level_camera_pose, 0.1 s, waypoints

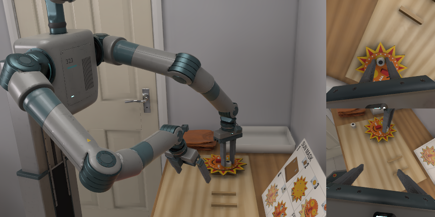R 80 735 1279, 31 86 40, 79 0 -62, 128. L 255 803 1495, 0 100 0, -88 0 -48, 38. Base. Camera 861, -2 33 94, 100 5 0
R520684570531586540579500438128 L564701624500600500412500452038 B500500500

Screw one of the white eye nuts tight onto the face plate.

L564701624500600500473500404038 B500499500
